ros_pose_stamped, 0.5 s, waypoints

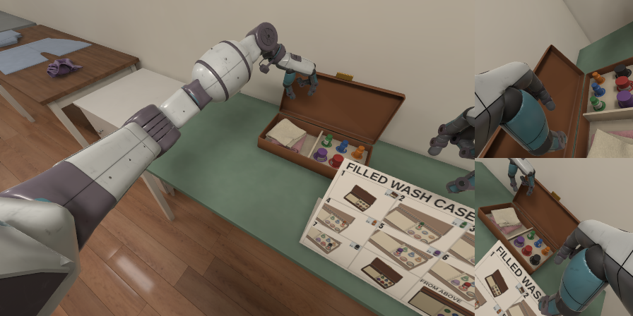R 552 -250 356, 5 1 -100, 98 19 5, 43, tips 22 14 153, 22 101 154, 9 54 93. L 913 61 234, 20 -22 -95, -30 91 -27, 26, tips 21 -26 153, 22 -91 155, 9 -55 92. Base. Head 22 49. Camera 182 30 651, 61 25 -76, 38 -93 0
right_pose: {position: {x: 0.5516, y: -0.2503, z: 0.3557}, orientation: {x: 0.635, y: 0.772, z: 0.019, w: 0.015}}
right_gripper: {position: 0.0427}
right_thumb: {thumb_x: 0.0216, thumb_y: 0.0144, thumb_z: 0.1531}
right_index: {index_x: 0.0215, index_y: 0.1010, index_z: 0.1543}
right_middle: {middle_x: 0.0088, middle_y: 0.0541, middle_z: 0.0925}
left_pose: {position: {x: 0.9132, y: 0.0606, z: 0.2339}, orientation: {x: -0.164, y: 0.975, z: -0.127, w: 0.081}}
left_gripper: {position: 0.0260}
left_thumb: {thumb_x: 0.0215, thumb_y: -0.0262, thumb_z: 0.1530}
left_index: {index_x: 0.0221, index_y: -0.0906, index_z: 0.1548}
left_middle: {middle_x: 0.0089, middle_y: -0.0546, middle_z: 0.0924}
base: {forward: 0.0000, left: 0.0000, turn_left: 0.000}
head: {pan: 0.385, tilt: 0.859}

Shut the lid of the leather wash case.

right_pose: {position: {x: 0.5516, y: -0.2505, z: 0.3554}, orientation: {x: 0.635, y: 0.772, z: 0.019, w: 0.015}}
right_gripper: {position: 0.0424}
right_thumb: {thumb_x: 0.0216, thumb_y: 0.0145, thumb_z: 0.1531}
right_index: {index_x: 0.0215, index_y: 0.1011, index_z: 0.1543}
right_middle: {middle_x: 0.0088, middle_y: 0.0541, middle_z: 0.0926}
left_pose: {position: {x: 0.9565, y: 0.0014, z: 0.3080}, orientation: {x: -0.443, y: 0.879, z: -0.140, w: 0.105}}
left_gripper: {position: 0.0254}
left_thumb: {thumb_x: 0.0215, thumb_y: -0.0264, thumb_z: 0.1530}
left_index: {index_x: 0.0221, index_y: -0.0907, index_z: 0.1548}
left_middle: {middle_x: 0.0088, middle_y: -0.0540, middle_z: 0.0918}
